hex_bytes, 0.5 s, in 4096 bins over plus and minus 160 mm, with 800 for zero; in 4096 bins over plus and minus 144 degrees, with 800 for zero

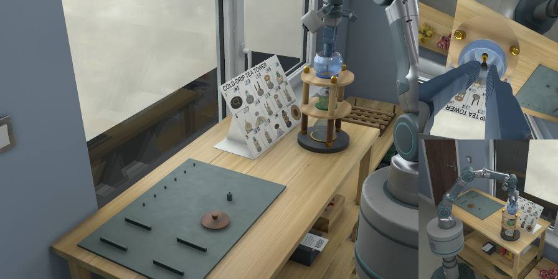R 401 581 1755, -3 100 2, -46 1 -89, 15. Base. Camera 946, -2 46 89, 100 4 0

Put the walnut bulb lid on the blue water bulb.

7D189065E800800800D41800800800
